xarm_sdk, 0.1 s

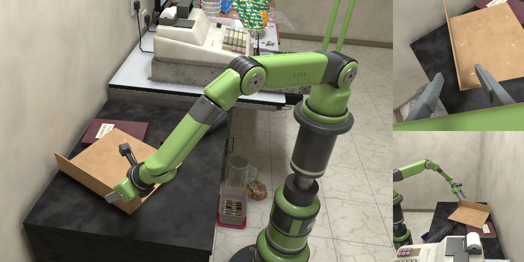R 543 262 89, 57 -35 -74, -43 -90 10, 70. Camera 273 907 778, 9 -81 -58, -99 -14 5
arm.set_servo_cartesian([542.8, 262.0, 88.9, 172.6, -41.7, -20.7])
arm.set_gripper_position(572)

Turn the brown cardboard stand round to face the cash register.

arm.set_servo_cartesian([543.6, 261.9, 88.7, 172.7, -41.5, -20.8])
